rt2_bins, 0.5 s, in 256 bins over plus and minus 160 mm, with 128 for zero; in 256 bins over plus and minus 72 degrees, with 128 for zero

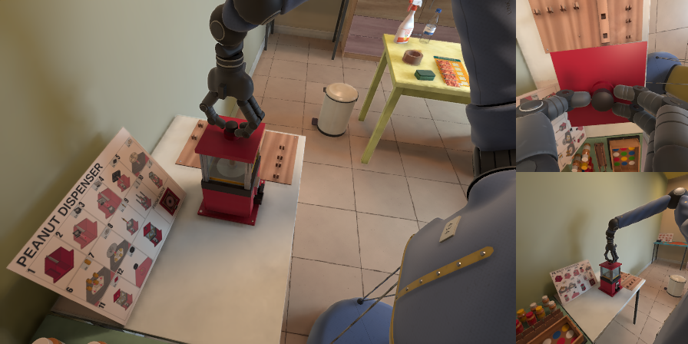R 719 -59 297, 0 0 -100, -99 -11 0, 34, tips 0 -29 159, 15 27 160, -15 27 160. Base. Camera 402 451 788, 28 -61 -74, -89 -46 5

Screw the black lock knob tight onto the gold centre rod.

0 128 129 128 128 128 226 199 128 128 128 128 128 128 128 128 128 128 128 128
